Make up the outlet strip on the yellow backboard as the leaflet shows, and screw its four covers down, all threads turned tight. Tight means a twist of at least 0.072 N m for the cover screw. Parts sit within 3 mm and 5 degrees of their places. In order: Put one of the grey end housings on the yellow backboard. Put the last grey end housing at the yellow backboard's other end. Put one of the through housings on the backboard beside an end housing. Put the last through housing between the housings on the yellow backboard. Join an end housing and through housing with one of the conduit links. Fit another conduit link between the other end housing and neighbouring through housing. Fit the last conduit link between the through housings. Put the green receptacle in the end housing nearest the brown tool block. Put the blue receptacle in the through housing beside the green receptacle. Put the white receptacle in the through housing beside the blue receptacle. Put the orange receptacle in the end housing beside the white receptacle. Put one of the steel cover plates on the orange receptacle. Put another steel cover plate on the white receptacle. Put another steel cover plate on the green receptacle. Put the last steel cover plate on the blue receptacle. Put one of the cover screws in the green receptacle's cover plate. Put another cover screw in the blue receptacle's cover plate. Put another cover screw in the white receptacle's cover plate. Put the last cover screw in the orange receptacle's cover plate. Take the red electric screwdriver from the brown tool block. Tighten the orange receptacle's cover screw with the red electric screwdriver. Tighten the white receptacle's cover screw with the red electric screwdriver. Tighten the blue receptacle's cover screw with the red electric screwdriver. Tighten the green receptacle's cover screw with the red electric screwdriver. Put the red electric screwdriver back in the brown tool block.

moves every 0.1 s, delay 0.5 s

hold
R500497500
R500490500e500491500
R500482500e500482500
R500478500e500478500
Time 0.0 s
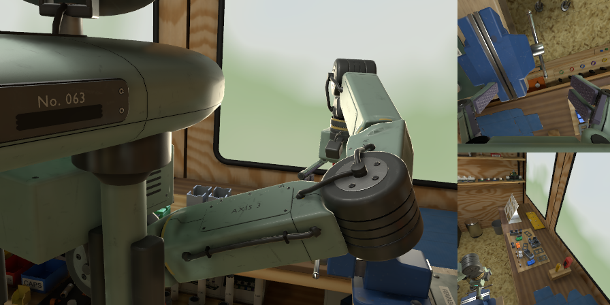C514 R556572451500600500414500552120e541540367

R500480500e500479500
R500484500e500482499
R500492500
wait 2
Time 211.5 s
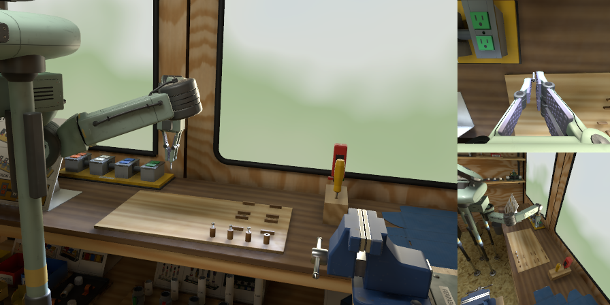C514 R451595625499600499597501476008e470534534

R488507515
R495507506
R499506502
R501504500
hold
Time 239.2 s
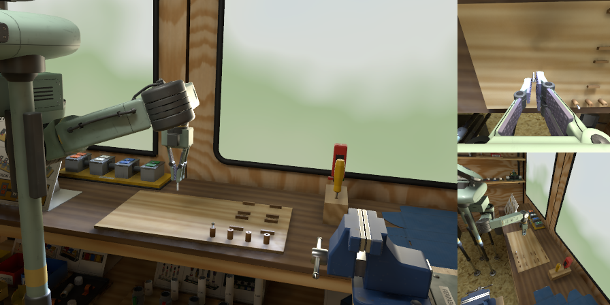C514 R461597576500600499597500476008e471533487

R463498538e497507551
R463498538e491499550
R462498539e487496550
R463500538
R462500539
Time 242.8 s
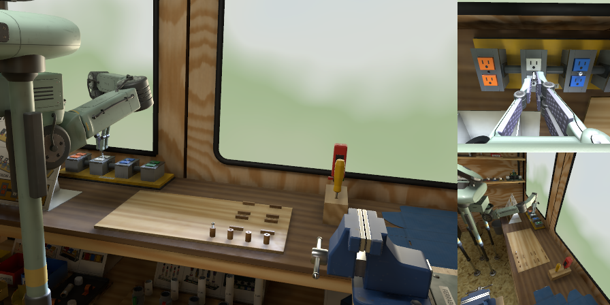C514 R382598661500600501597500476008e431538585

hold
hold
R500504499
R500509499
R500511500
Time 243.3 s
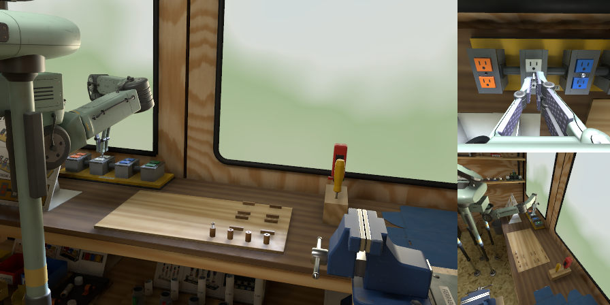C514 R382601661500600501597500476008e431539585

R500510501
R500508500
R500505500
R500502500
hold
hold
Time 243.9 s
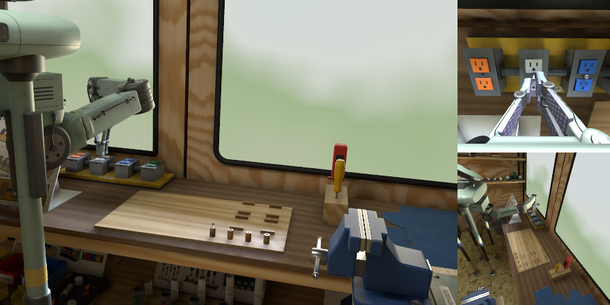C514 R382604661500600500597500476008e431541585

R500500500500500500512
hold
R500500499
hold
hold
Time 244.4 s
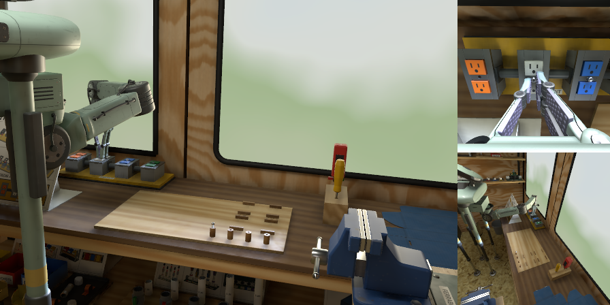C514 R382606661500600501597500476008e432542585

hold
hold
hold
R500493500
R501486499500500500503
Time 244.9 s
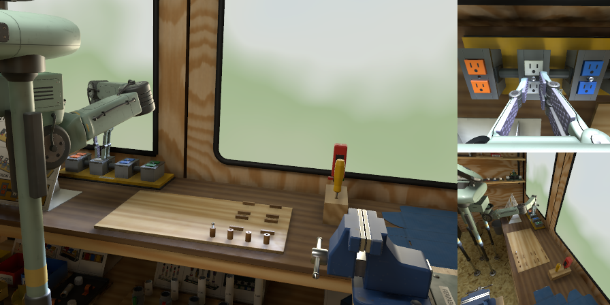C514 R382606661500600501597500476020e432542585

R506486493
R513491485
R524496475
R531499467
R535501462
R534501461499500500500
R536501460e535498463
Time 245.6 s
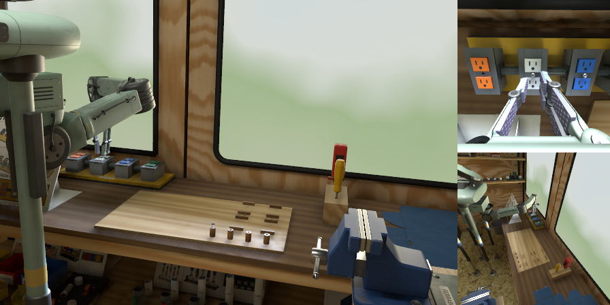C514 R384601659500600501597500476023e435539582

R536500461
R535501461
R535501461
R535501461
R536501461
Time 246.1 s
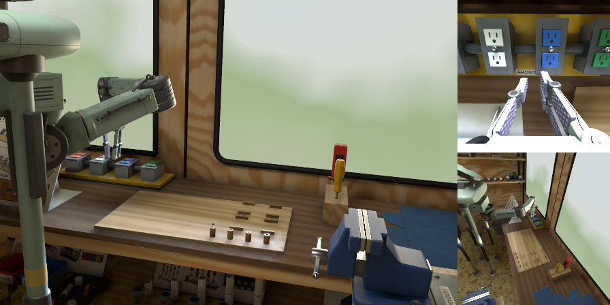C514 R400601640500600501597500476023e455535563

R536501460
R535501461
R536501461
R536501461
R535501461
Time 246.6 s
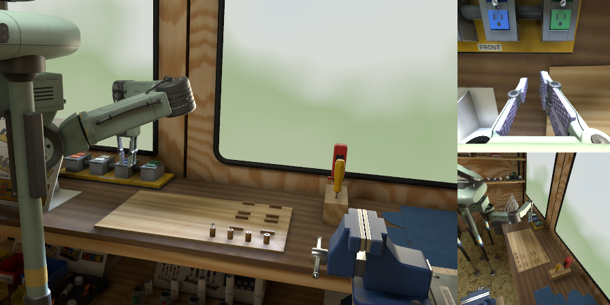C514 R417601620500600502597500476023e466534544

R535500461
R536501460e501509448
R536501461
R535501462
R536501461
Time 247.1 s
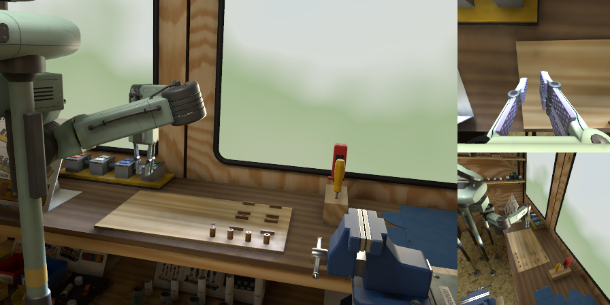C514 R438602596500600501597500476023e474535510

R535501461
R536501460
R536501460
R535500462499500500500
R535500461
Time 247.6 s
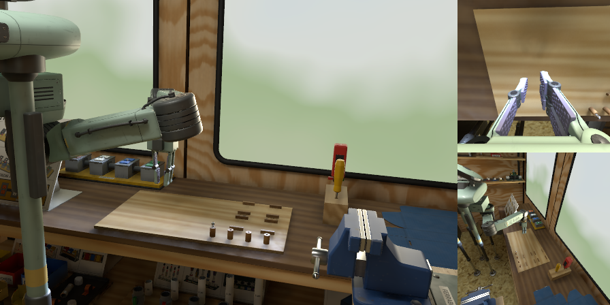C514 R456602574500600501597500476023e471539482

R535501461
R535501461
R534501463
R528503469
R522506476
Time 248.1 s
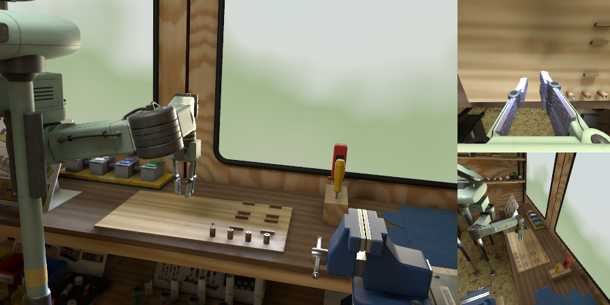C514 R475603552500600501597501476023e462543460

R513509487
R505511495
R500509499
R500505500
R500502501
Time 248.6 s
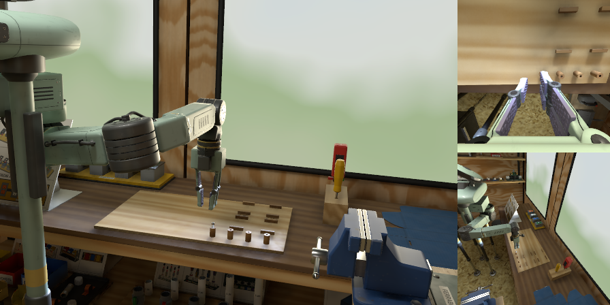C514 R492604532500600501597501476023e454546449

R500501501
hold
hold
hold
hold
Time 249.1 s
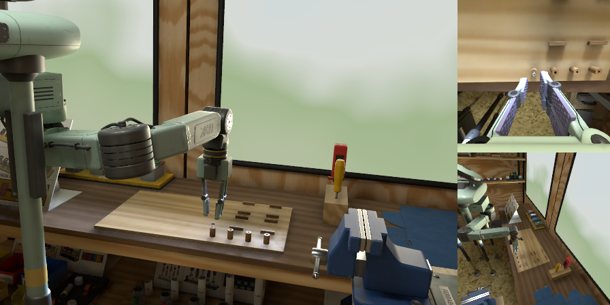C514 R494608530500600500597500476023e454548449

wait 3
R500508500
R499515499
R499516500
R500513500
R500508500
hold
hold
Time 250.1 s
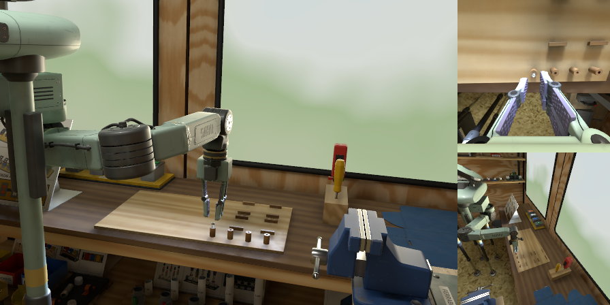C514 R494610530500600500597500476023e454550449

R500499500500500500477
hold
R500500500
hold
hold
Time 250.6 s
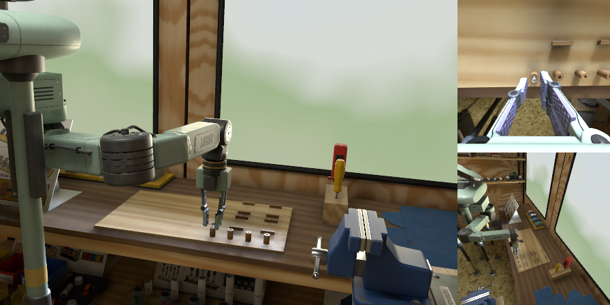C514 R493615530500600500597500476023e455552448

hold
hold
hold
hold
hold
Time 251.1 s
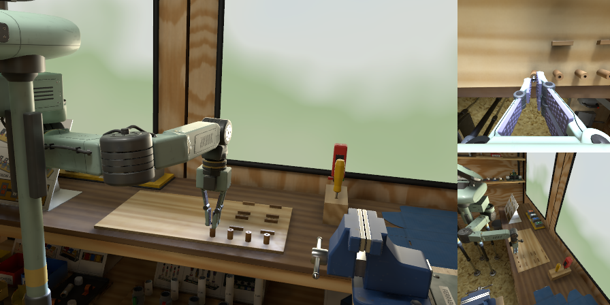C514 R493615530500600500597500476008e455552448

R500494500
R500488500
R500480500
R500476500
R500480500
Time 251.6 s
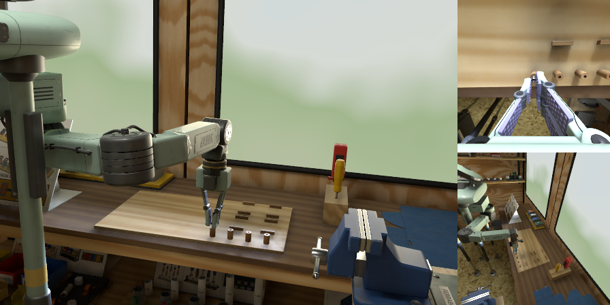C514 R493615530500600500597500476008e455552448

R500487500
R500494500
hold
hold
hold
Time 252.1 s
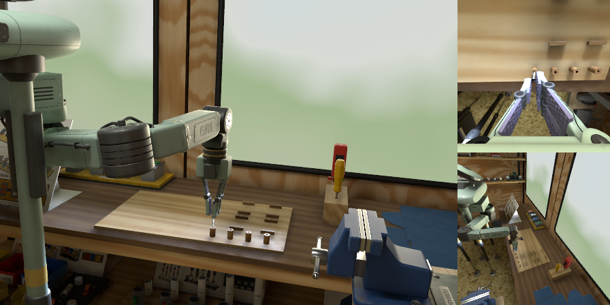C514 R493605530500600500597500476008e454547449

R494500506
R486499514
R475496524e509497512
R467495531e512496517
R462495536
R462495536
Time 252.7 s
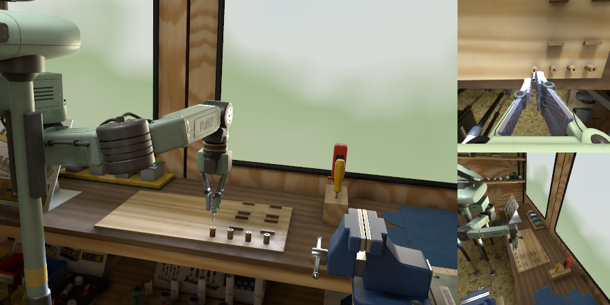C514 R493604530500600500597500476008e454546449

R461494537
R460495538
R461495537
R461494537
R461494537
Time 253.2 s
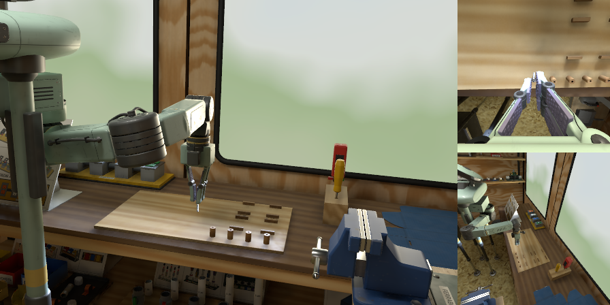C514 R478601546500600500597500476008e461542459

R461495537
R460495538
R461495538
R461495537
R461496537e503504556
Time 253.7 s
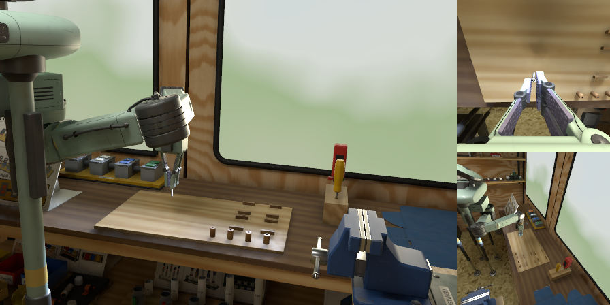C514 R457598567500600500597500476008e469536480

R462497537e502513557
R461498538e496506557
R462497536e489496552
R460497537e484494553
R461498537e481496551
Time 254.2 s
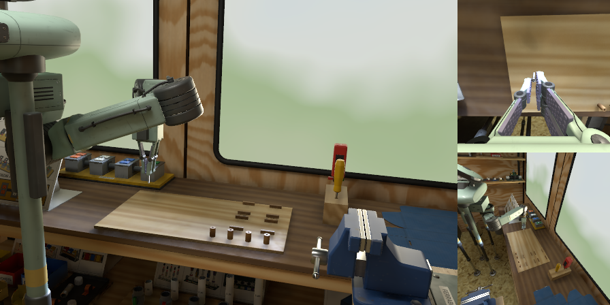C514 R436596588500600500597500476008e473531508

R461499538e478497550
R461499537e475499548
R461499537
R461500537
R462500537
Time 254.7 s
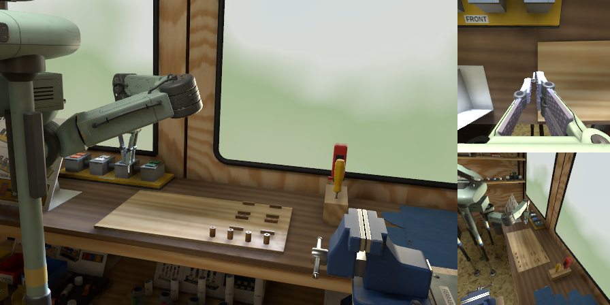C514 R417594606500600499597500476008e470531533

R461500537
R462500537
R461500538
R462501537
R461500537501500500500
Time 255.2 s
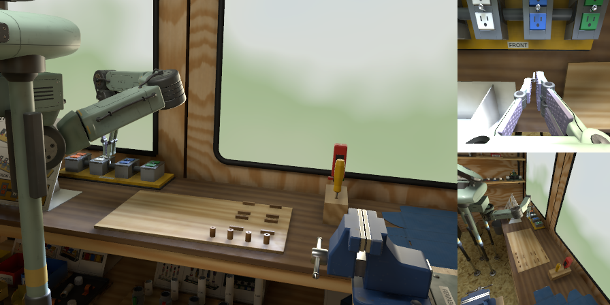C514 R394594630500600499597500476008e452531564

R462500537
R465500536
R468502533
R477505523
R488509513
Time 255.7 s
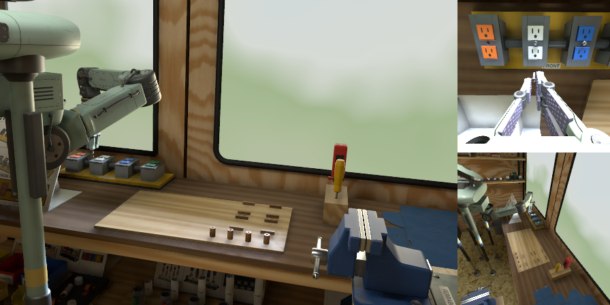C514 R373594650500600499597500476008e429534584

R496508507
R500506503
hold
R501502500
hold
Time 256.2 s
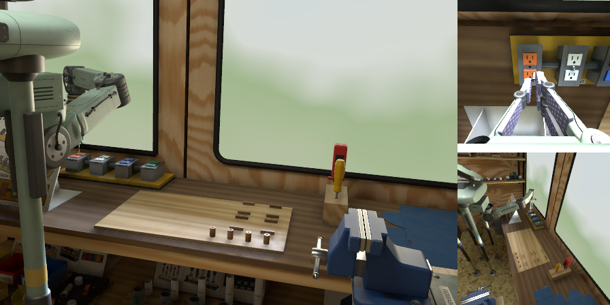C514 R357595666500600499597500476008e410538593

hold
hold
hold
hold
hold
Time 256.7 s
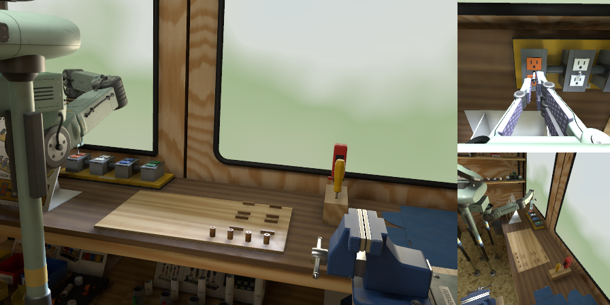C514 R356598668500600500597500476008e409540594

hold
hold
R500502500
R500504500
R500506499
R500506499
R500505500
R500504500
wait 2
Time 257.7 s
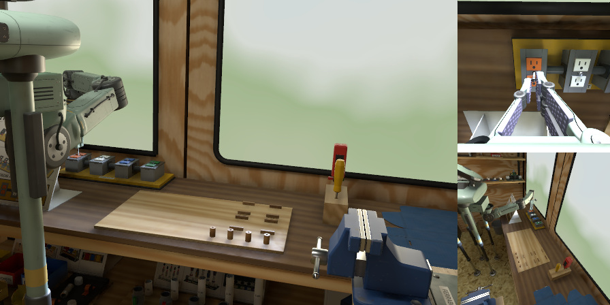C514 R356599667500600500597500476008e409541594

hold
R500504501
R500509500
R500511500
R500510500
R500508500
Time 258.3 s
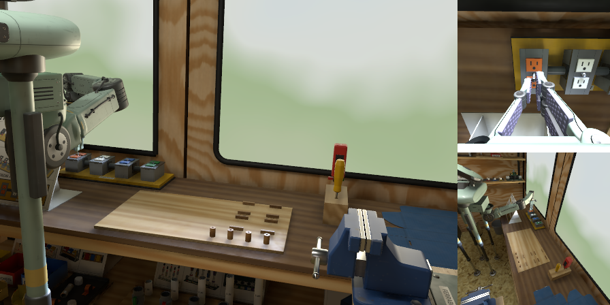C514 R356601667500600500597500476008e409541594

R500505500
R500502500
hold
hold
hold
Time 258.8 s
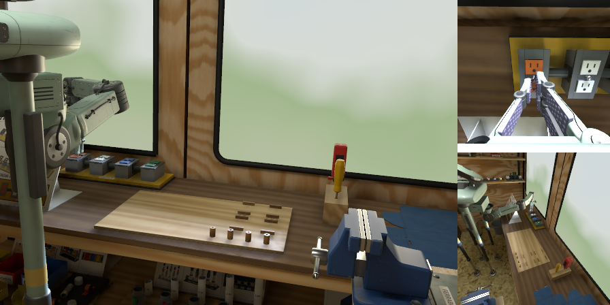C514 R356606667500600500597500476008e410544594

R500500499500500500512
hold
hold
R500500500
hold
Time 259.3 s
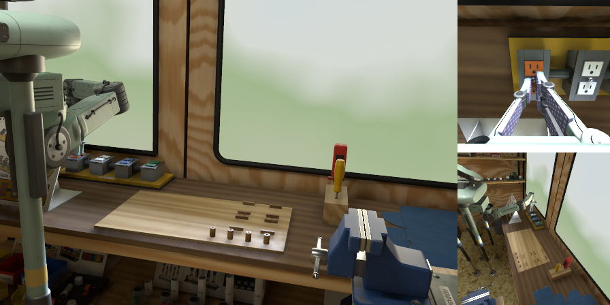C514 R356606668500600500597500476008e410544594

hold
R500493500
R502486500500500500540
R510483498
R520485495
R533486490
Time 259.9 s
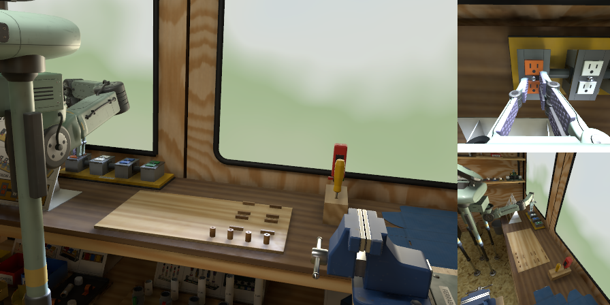C514 R356606667500600500597500476020e410544594

R544488487
R549487486
R549487486
R549488486
R549487486
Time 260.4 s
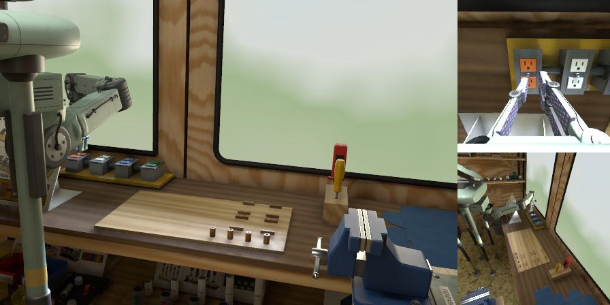C514 R362599666500600501597500476020e417539591

R549487486
R549487486
R549488486
R549488486
R548487487
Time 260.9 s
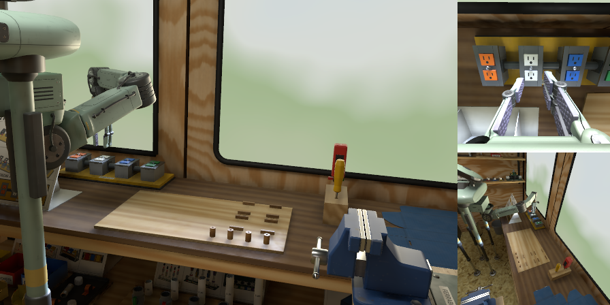C514 R388592657500600501597500476045e438534578

R549487487
R549488486
R549488486
R549487486
R548487486
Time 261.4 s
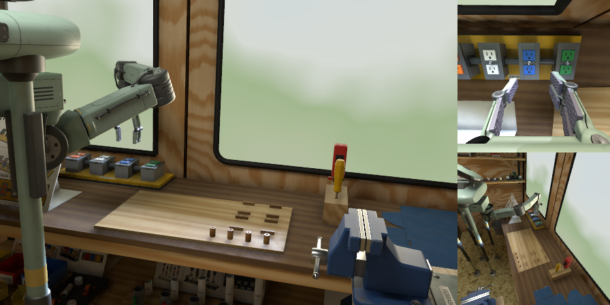C514 R415585649500600501597500476060e452531564

R548488486
R549488486
R550487486
R549487486
R549488486
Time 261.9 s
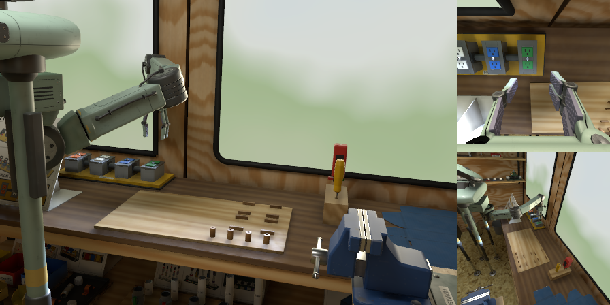C514 R439579641500600501597501476060e459529554

R549488486
R550488486
R549488486
R547488487
R548487487
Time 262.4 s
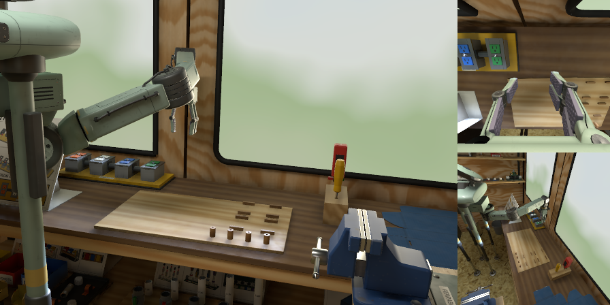C514 R468571632500600500597501476060e464528543

R545488488
R539490489
R527493493
R517496496
R507498499
